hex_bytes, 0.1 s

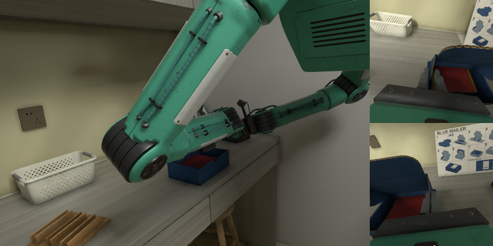R 110 282 1002, -78 32 54, 56 -4 83, 2. L -16 282 847, -65 53 55, 67 5 74, 16. Base. Camera 412, -2 22 98, 100 8 0

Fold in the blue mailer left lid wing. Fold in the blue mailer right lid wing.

800800800800800800FFF7FE8037687E37F2824DA2800800800
